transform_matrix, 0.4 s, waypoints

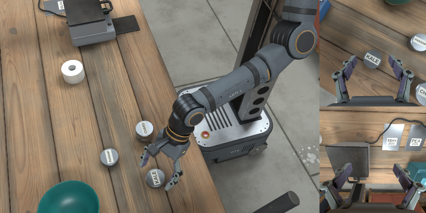R 641 -216 165, 0 0 -100, 0 -100 0, 106. L 538 518 36, 44 25 -86, 49 -87 0, 86. Camera 661 896 940, -18 -54 -82, -96 29 2
right matrix: 1.000 0.000 -0.002 0.641 0.000 -1.000 -0.002 -0.216 -0.002 0.002 -1.000 0.165; gripper: 0.106
left matrix: 0.753 0.492 0.437 0.538 0.425 -0.871 0.248 0.518 0.502 -0.001 -0.865 0.036; gripper: 0.086

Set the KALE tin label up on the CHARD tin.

right matrix: 1.000 0.000 -0.001 0.641 0.000 -1.000 -0.001 -0.216 -0.001 0.001 -1.000 0.165
left matrix: 0.753 0.492 0.438 0.538 0.424 -0.871 0.250 0.518 0.504 -0.002 -0.864 0.025
